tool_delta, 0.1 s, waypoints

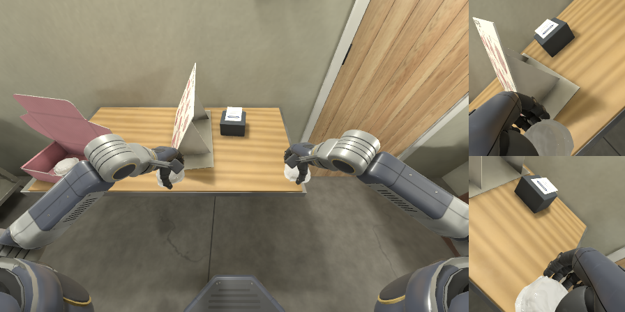R 190 455 338, -1 100 1, -19 -1 98, 68, tips 15 5 124, 21 88 125, 4 88 126, -13 84 121, -27 85 109. L -187 452 317, 0 100 0, -17 0 -98, 68, tips 16 -6 124, 21 -89 126, 4 -90 125, -13 -86 122, -28 -86 109. Base. Head 0 49. Camera 1365, 0 75 66, 100 0 0

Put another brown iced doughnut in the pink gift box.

R501481495501500500497t500503500i500500500m500499500r500500500l500500500 L500500500500500501497t499498500i500500500m500500500r500501500l500500500 B499501500 E503500
